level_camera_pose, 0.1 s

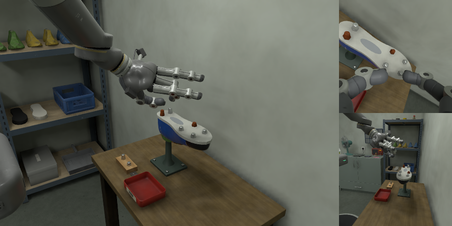R -2 321 793, 66 67 33, 73 -49 -48, 23, tips 0 -25 158, 30 125 157, 0 22 160, -30 125 157. Camera 644, 0 41 91, 100 0 0
R499580448566567533573451452023t500500500i500500500m500500500r500500500

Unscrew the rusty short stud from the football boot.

R500581449568566533572450451024
